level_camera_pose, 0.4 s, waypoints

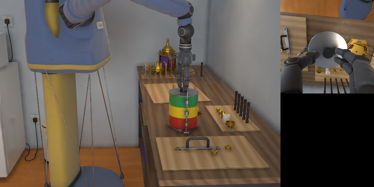R 216 458 1663, 0 100 1, -7 -1 100, 45, tips 0 -34 176, 15 33 178, -15 33 178. Base. Camera 677, 0 29 96, 100 0 0
R554615666500600501493499600045t500500500i500500500m500500500 B500500500

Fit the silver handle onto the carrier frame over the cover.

R549605661501600501469500595039t500503500i500497500m500496500
